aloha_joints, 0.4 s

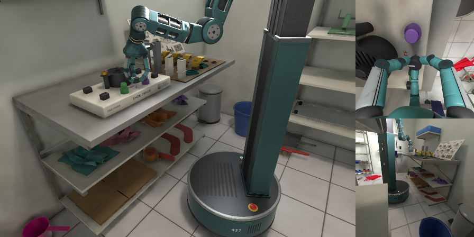R joints -24 13 96 -39 -96 -102, 477 105 895, 10 6 -99, -50 86 0, 24, tips 0 -20 151, 18 10 151, -18 10 151. Torso joints 761. Base. Camera 204 947 1199, 10 -86 -50, -99 -10 -2
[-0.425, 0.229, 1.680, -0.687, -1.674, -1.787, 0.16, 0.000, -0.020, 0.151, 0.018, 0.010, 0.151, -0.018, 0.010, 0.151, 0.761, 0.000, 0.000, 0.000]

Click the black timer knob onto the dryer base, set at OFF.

[-0.458, 0.189, 1.663, -0.744, -1.611, -1.686, 0.06, 0.000, 0.009, 0.133, -0.018, -0.010, 0.123, 0.016, -0.010, 0.123, 0.761, 0.000, 0.000, 0.000]
